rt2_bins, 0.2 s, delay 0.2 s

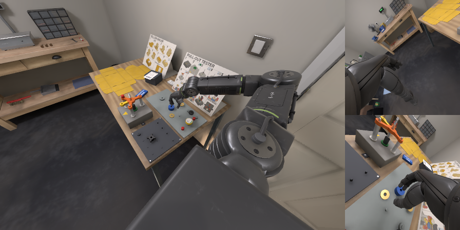R 432 -448 107, 0 0 -100, 100 -2 0, 30, tips 13 18 105, 20 61 106, 6 61 105, -9 34 55, -18 32 50. L 501 201 342, 0 0 -100, -100 0 0, 81, tips 13 10 103, 18 -89 104, 3 -90 105, -11 -90 102, -24 -88 86. Base. Head -48 49. Camera 105 -59 593, 44 -49 -75, -74 -67 0

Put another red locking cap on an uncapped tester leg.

0 100 111 117 127 129 141 158 128 128 128 128 128 128 128 128 128 128 128 128 128 128 128 128 128 128 128 128 128 0 128 128 128 128 128 128 128 128 128 128 128 128 128 128 128 128 128 128 128 128
